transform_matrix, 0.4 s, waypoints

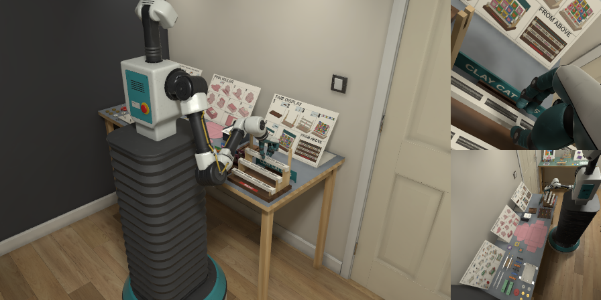R 368 -302 946, 2 1 -100, 100 -9 2, 24, tips 15 27 124, 23 66 126, 6 66 125, -10 40 66, -21 39 59. Base. Camera -944 -1170 1798, 67 57 -47, 65 -76 0
matrix: 0.093 0.995 0.022 0.368 0.996 -0.093 0.008 -0.302 0.010 0.021 -1.000 0.946; gripper: 0.024; thumb: 0.015 0.027 0.124; index: 0.023 0.066 0.126; middle: 0.006 0.066 0.125; ring: -0.010 0.040 0.066; little: -0.021 0.039 0.059
base: 0.000 0.000 0.000

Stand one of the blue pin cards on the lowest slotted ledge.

matrix: 0.093 0.995 0.021 0.368 0.996 -0.093 0.009 -0.302 0.011 0.020 -1.000 0.982; gripper: 0.012; thumb: 0.015 0.034 0.124; index: 0.023 0.061 0.125; middle: 0.006 0.061 0.125
